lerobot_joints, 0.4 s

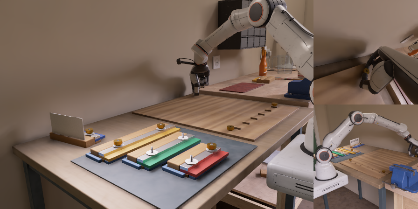R joints 22 42 71 -40 42 36, 790 -340 7, -1 -1 -100, 64 -77 0, 8, tips 25 45 154, 26 86 156, 9 63 90, -14 59 80, -31 59 73. Torso joints 435. Camera -38 858 317, 67 -71 -24, -73 -68 -4
{"j1.pos": 22.2, "j2.pos": 41.9, "j3.pos": 71.1, "j4.pos": -39.9, "j5.pos": 42.2, "j6.pos": 36.1, "grip.pos": 6, "thumb_x.pos": 24.6, "thumb_y.pos": 45.3, "thumb_z.pos": 154.2, "index_x.pos": 25.8, "index_y.pos": 85.5, "index_z.pos": 155.9, "middle_x.pos": 9.2, "middle_y.pos": 63.0, "middle_z.pos": 89.6, "ring_x.pos": -14.3, "ring_y.pos": 59.1, "ring_z.pos": 80.4, "little_x.pos": -30.8, "little_y.pos": 59.1, "little_z.pos": 72.9, "t1.pos": 434.8}

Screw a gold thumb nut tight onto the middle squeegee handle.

{"j1.pos": 22.4, "j2.pos": 40.5, "j3.pos": 69.8, "j4.pos": -38.2, "j5.pos": 44.9, "j6.pos": 32.7, "grip.pos": 0, "thumb_x.pos": 25.6, "thumb_y.pos": 49.2, "thumb_z.pos": 153.3, "index_x.pos": 25.8, "index_y.pos": 82.4, "index_z.pos": 155.0, "middle_x.pos": 9.2, "middle_y.pos": 64.4, "middle_z.pos": 89.3, "ring_x.pos": -15.1, "ring_y.pos": 61.9, "ring_z.pos": 79.1, "little_x.pos": -30.2, "little_y.pos": 59.1, "little_z.pos": 72.7, "t1.pos": 434.9}
